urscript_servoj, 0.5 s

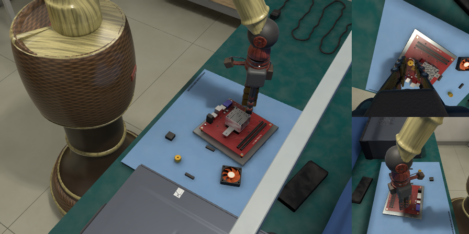R joints 10 29 35 85 0 30 -12, 605 -104 88, 1 0 -100, 2 -100 0, 25. Torso joints 264. Camera 521 -964 997, -11 64 -76, 99 17 0
servoj([0.1805, 0.5084, 0.6062, 1.4871, 0.0002, 0.5255, -0.2015])
rq_move(207)
set_torso([0.264])

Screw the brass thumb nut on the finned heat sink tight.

servoj([0.1769, 0.5082, 0.6087, 1.4832, 0.0070, 0.5293, -1.3829])
